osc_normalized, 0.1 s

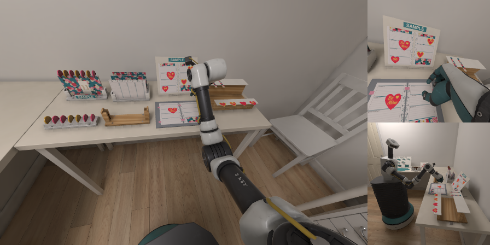R 667 -363 904, 24 23 -94, 76 -64 4, 11, tips 15 29 124, 16 65 125, 7 44 74, -10 40 66, -22 39 59. Base. Head -26 34. Camera 178 -42 1262, 60 -36 -71, -43 -90 9

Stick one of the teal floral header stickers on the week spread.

[-0.003, -0.087, 0.026, -0.004, -0.096, 0.057, 1.00, 0.003, 0.024, -0.007, 0.003, -0.022, -0.006, 0.000, 0.000, -0.010, 0.002, 0.000, -0.008, 0.006, 0.000, -0.009, 0.000, 0.000, 0.000, 0.000, 0.000]
